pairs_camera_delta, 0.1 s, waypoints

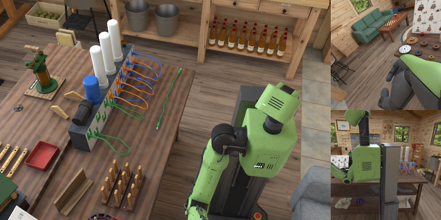R 106 644 1126, 34 94 -2, -94 34 3, 10, tips 18 30 106, 17 65 108, 6 44 74, -10 40 66. Base. Camera 2345, 0 -65 -76

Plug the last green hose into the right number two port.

position x=+1 y=-4 z=+0 rotation rx=-0.1 ry=+0.2 rz=+0.0 grip=+1 thumb thumb_x=+0 thumb_y=+0 thumb_z=+0 index index_x=+0 index_y=+0 index_z=+0 middle middle_x=+0 middle_y=+0 middle_z=-1 ring ring_x=+0 ring_y=+0 ring_z=+0 | base forward=-40 left=+0 turn_left=+0.0
